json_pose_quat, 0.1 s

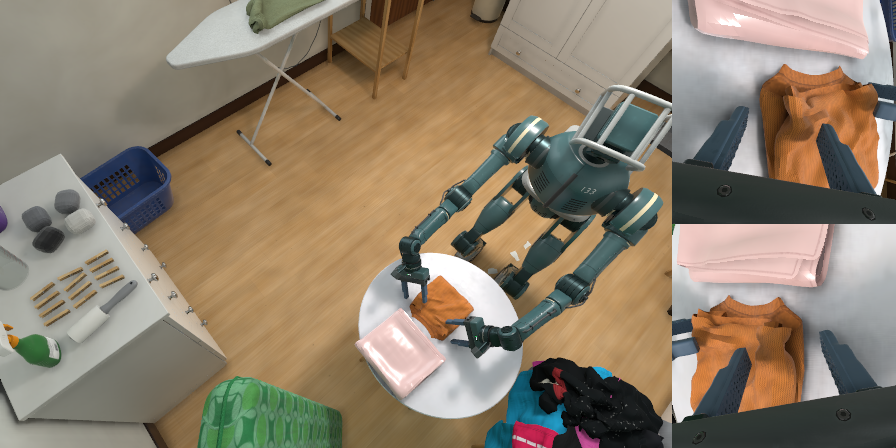R 680 -109 748, 32 61 -73, 29 -79 -53, 65. L 678 64 745, 28 -62 -73, -35 -78 53, 64. Base. Camera 1215 -14 2134, -34 -33 -88, -73 68 2
{"right": {"position": [0.680, -0.109, 0.748], "rotation": [0.307, -0.925, -0.090, -0.204], "gripper": 0.065}, "left": {"position": [0.678, 0.064, 0.745], "rotation": [0.311, 0.923, -0.122, 0.193], "gripper": 0.064}, "base": [0.000, 0.000, 0.000]}

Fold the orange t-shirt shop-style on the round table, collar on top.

{"right": {"position": [0.681, -0.109, 0.747], "rotation": [0.309, -0.925, -0.089, -0.202]}, "left": {"position": [0.678, 0.062, 0.742], "rotation": [0.313, 0.922, -0.122, 0.194], "gripper": 0.065}}
